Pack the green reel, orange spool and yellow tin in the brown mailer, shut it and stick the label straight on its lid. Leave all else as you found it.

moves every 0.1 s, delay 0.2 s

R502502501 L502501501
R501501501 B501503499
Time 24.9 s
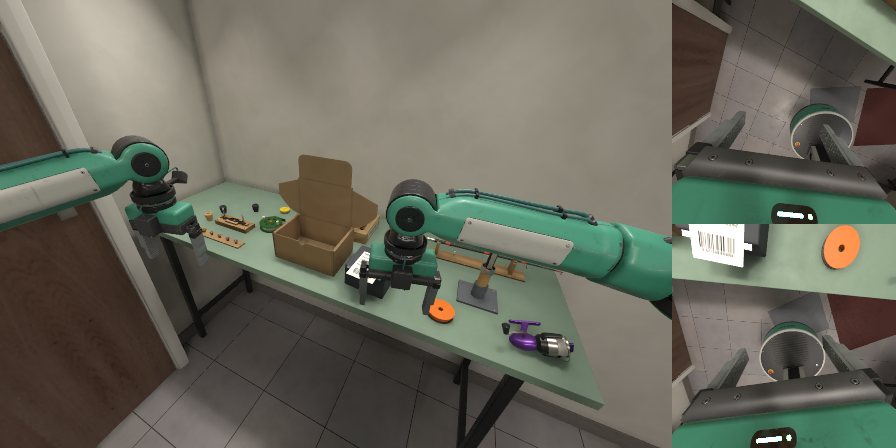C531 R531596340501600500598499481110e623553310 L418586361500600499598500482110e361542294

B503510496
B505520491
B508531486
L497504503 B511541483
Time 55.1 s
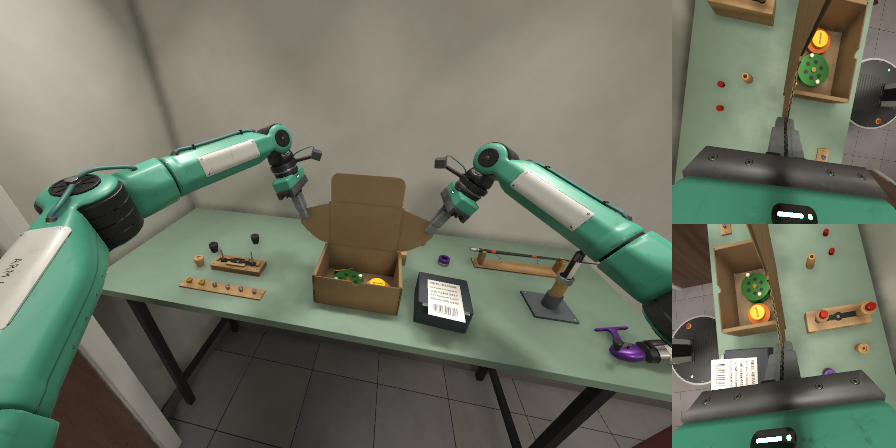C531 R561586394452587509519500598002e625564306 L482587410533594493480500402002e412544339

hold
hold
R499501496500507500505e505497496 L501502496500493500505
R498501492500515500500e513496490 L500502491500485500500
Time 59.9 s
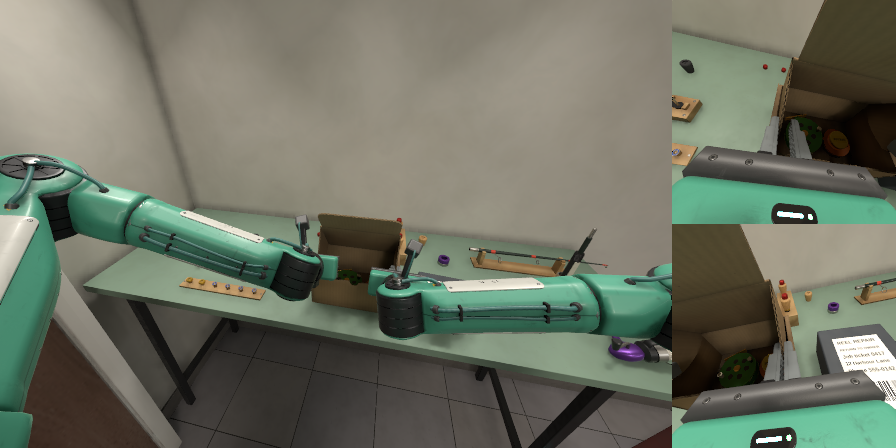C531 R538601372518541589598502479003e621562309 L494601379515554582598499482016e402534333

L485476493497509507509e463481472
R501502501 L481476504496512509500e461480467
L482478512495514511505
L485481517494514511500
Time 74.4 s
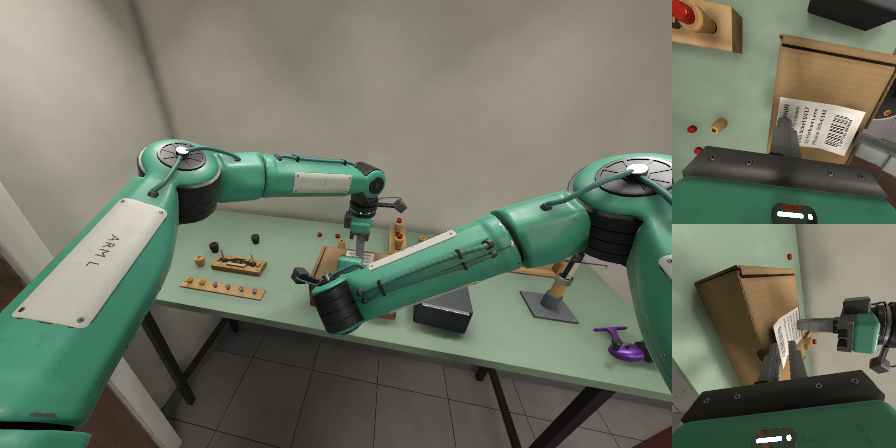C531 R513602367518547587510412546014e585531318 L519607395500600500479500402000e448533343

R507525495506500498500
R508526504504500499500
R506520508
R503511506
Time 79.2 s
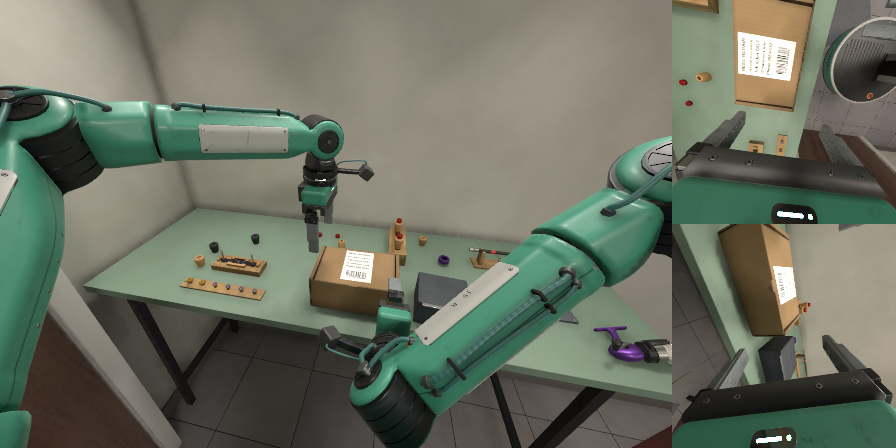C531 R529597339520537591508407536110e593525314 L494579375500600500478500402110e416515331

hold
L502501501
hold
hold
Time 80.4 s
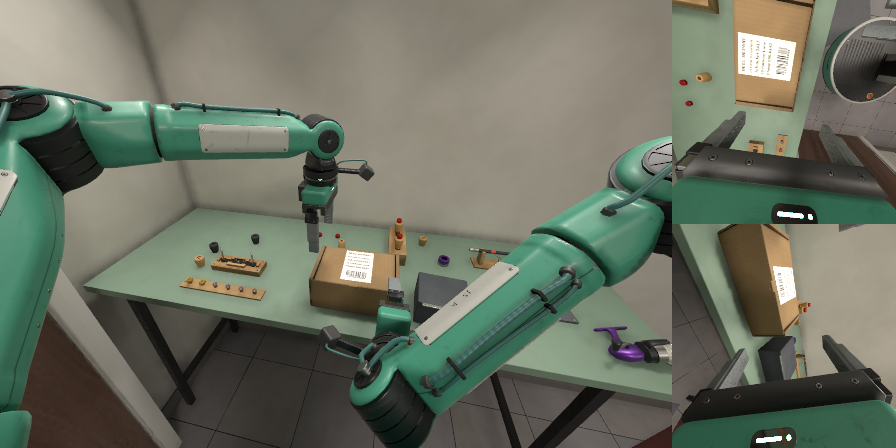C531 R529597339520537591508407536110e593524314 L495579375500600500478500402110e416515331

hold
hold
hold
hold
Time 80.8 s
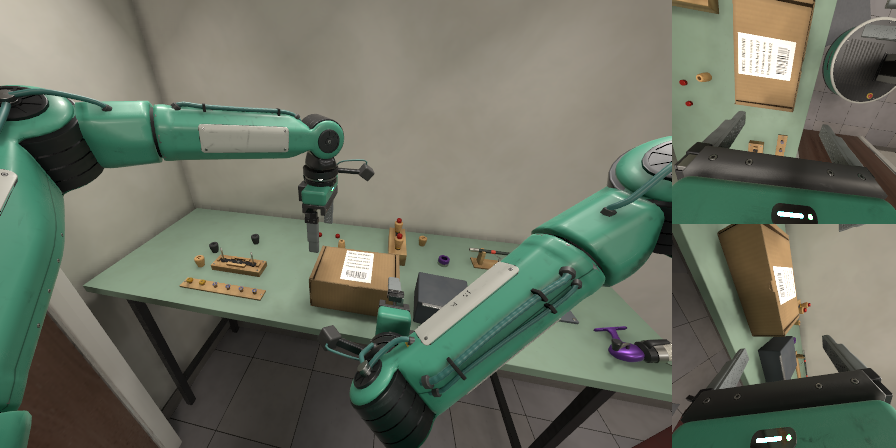C531 R529597339520537591508407536110e593524314 L495579375500600500478500402110e416515331

done
